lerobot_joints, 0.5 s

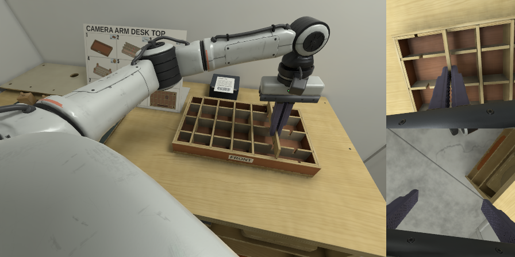R joints 125 82 -105 122 -75 104 -106, 334 -368 161, 0 0 -100, 53 85 0, 128. L joints 84 22 -74 73 84 -96 79, 556 98 85, 2 -11 -99, -49 86 -11, 5. Torso joints 346. Base. Head 41 46. Camera 130 53 456, 52 46 -72, 66 -75 0
{"right_j1.pos": 124.8, "right_j2.pos": 82.0, "right_j3.pos": -104.7, "right_j4.pos": 122.3, "right_j5.pos": -75.3, "right_j6.pos": 103.9, "right_j7.pos": -106.3, "right_grip.pos": 100, "left_j1.pos": 84.3, "left_j2.pos": 21.7, "left_j3.pos": -74.4, "left_j4.pos": 72.8, "left_j5.pos": 84.0, "left_j6.pos": -95.6, "left_j7.pos": 79.5, "left_grip.pos": 4, "t1.pos": 345.9, "forward.pos": 0.0, "left.pos": 0.0, "turn_left.pos": 0.0, "pan.pos": 41.3, "tilt.pos": 46.0}

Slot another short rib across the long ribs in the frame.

{"right_j1.pos": 124.8, "right_j2.pos": 81.9, "right_j3.pos": -104.7, "right_j4.pos": 122.3, "right_j5.pos": -75.2, "right_j6.pos": 103.9, "right_j7.pos": -106.2, "right_grip.pos": 100, "left_j1.pos": 84.0, "left_j2.pos": 22.7, "left_j3.pos": -74.6, "left_j4.pos": 74.4, "left_j5.pos": 83.5, "left_j6.pos": -95.4, "left_j7.pos": 78.7, "left_grip.pos": 0, "t1.pos": 345.8, "forward.pos": 0.1, "left.pos": 0.0, "turn_left.pos": 0.0, "pan.pos": 41.3, "tilt.pos": 46.0}
